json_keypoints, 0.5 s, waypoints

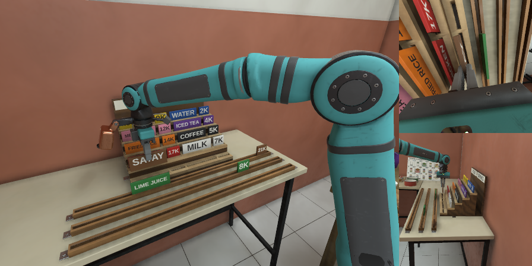R 517 549 100, 0 0 -100, -96 -29 0, 7. Base. Camera -137 458 463, 91 -15 -40, -17 -99 -2
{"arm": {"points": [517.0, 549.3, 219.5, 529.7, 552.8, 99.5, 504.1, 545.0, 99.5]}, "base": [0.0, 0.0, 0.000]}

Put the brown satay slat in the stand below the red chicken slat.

{"arm": {"points": [516.4, 547.8, 183.5, 526.4, 551.8, 63.6, 507.3, 546.0, 63.5]}, "base": [0.4, 0.3, 0.000]}
